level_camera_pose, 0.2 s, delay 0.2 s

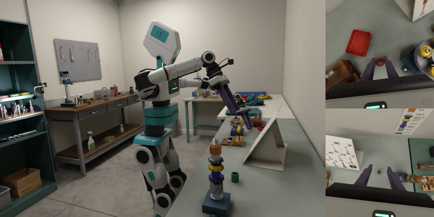R 308 204 934, 40 88 -25, -52 0 -85, 56. L 668 512 1658, 25 90 -36, -82 0 -58, 35. Base. Camera 1325, -1 19 98, 100 7 0
R577551484540588475448500415056 L667628665525590464418500442035 B500500500

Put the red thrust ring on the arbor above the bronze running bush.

L664607659528590466423500436000
